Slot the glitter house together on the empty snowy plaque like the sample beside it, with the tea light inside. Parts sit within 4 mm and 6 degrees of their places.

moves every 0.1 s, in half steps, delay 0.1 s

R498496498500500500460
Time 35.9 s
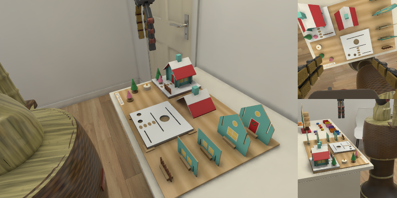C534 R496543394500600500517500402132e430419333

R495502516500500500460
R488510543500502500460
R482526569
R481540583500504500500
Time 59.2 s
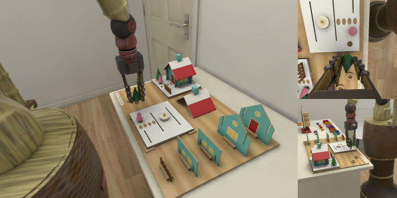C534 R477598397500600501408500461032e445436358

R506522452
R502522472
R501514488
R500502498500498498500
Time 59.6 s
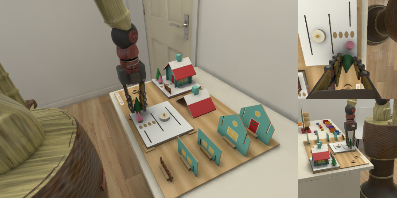C534 R478603388500600500408500461032e448438356

hold
hold
R498498498
hold
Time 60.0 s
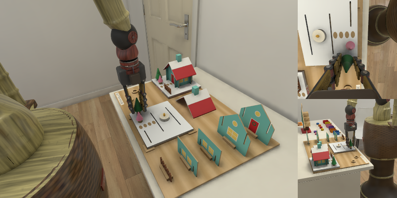C534 R478603388500600500408500460032e448438356

hold
R498500498
R498502498
R498506498
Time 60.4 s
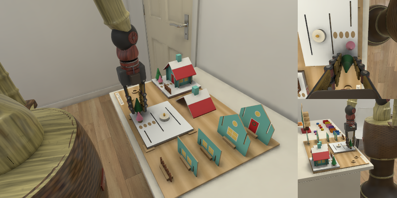C534 R478603388500600500408500460032e448438356

R498508498
R498510498
R498510498
R498496498
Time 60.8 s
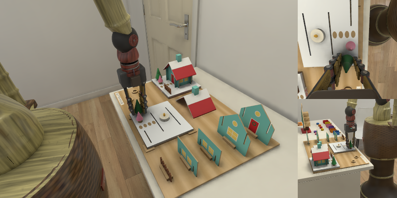C534 R478605388500600500408500460032e449440357

hold
hold
hold
hold
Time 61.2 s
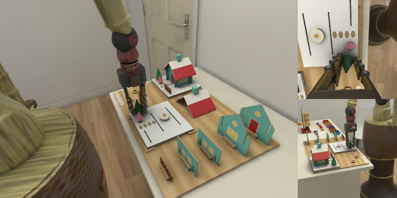C534 R478605388500600500408500460032e449439357

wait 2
R498502498
R498506498
R498506498
R500502498
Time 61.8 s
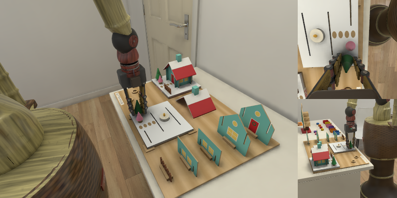C534 R478606388500600500408500460032e450440358

hold
hold
R498498498500500500510
hold
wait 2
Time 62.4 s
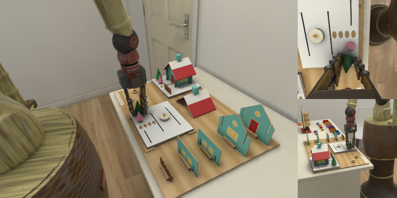C534 R478606388500600500408500460032e450441358

hold
hold
hold
hold
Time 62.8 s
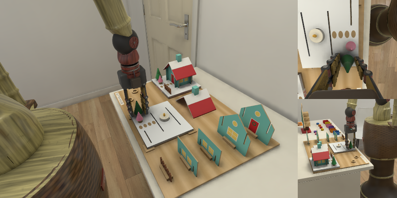C534 R478607388500600500408500460043e450441358

hold
hold
R498492498
R498464496
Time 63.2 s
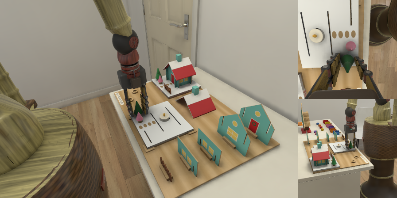C534 R478607388500600500408500460043e450441358

R502432496
R513406491
R527398484
R546402472
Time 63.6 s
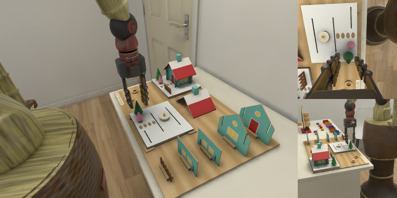C534 R479593387501600501408501460043e444434351

R567412463
R582430456
R590442451
R595456447
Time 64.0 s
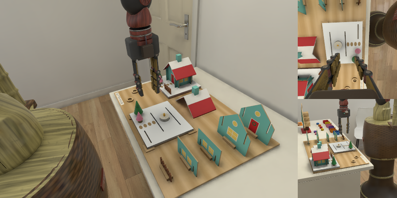C534 R493577380500600501408500461043e441426339

R599464446
R601476444
R603484442
R603492442
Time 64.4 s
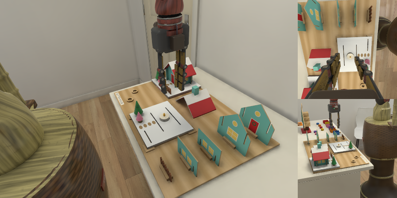C534 R514570369500600501408500461043e447426335

R603498442
R603506442
R601516442
R599526444
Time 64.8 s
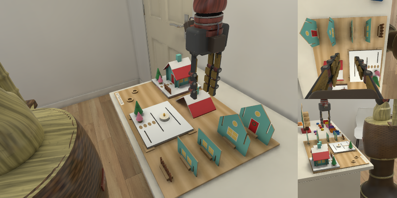C534 R534571357499600501408500461043e459430332

R592534449
R576546458
R557554467
R532558479
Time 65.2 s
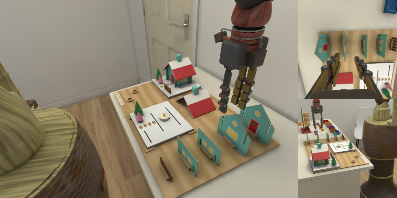C534 R552579348499600501408499461043e474439330

R513556489
R500546496
R498534498500502498500
R500520498
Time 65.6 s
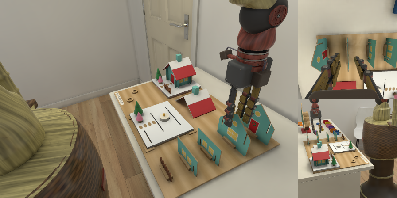C534 R555590346500600500408500461043e481446331

hold
R500502498
R498498498
hold
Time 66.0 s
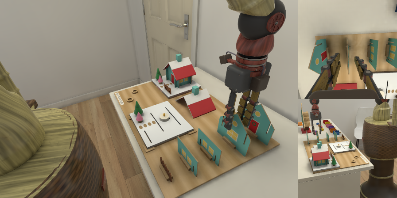C534 R555592346500600500408500461043e483447331

hold
R496496496500498500480
R495496494
R495496492
hold
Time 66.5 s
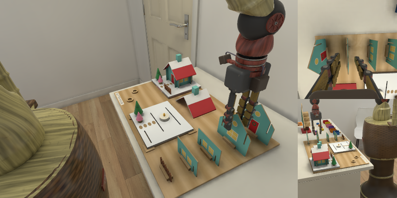C534 R555592346500600500408500460043e482447331

R496496496
hold
R498496498
hold
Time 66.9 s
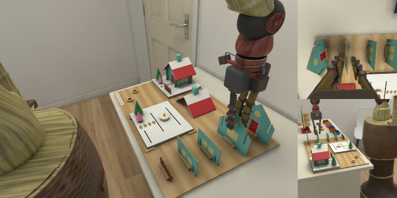C534 R554592345500600500408500460023e482447330

hold
hold
R498496498500500500477
hold
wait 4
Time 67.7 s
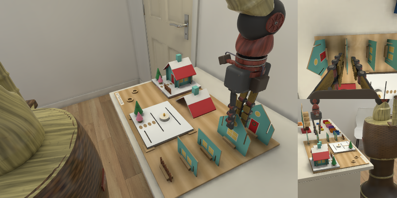C534 R554592345500600500408500460019e482447330

hold
hold
hold
hold
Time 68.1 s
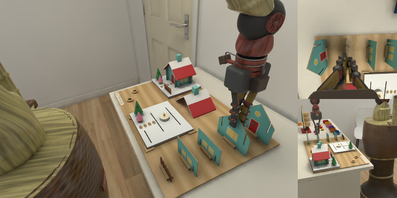C534 R554592345500600500408500460002e482447330

hold
hold
R498482500
R496454502
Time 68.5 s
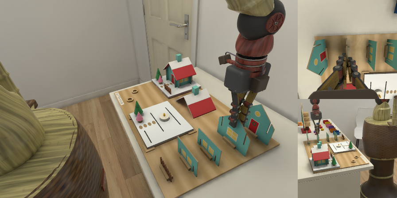C534 R554592345500600500408500461002e482447330

R481440514
R455446538
R431466561498500502500
R424478572498500504500
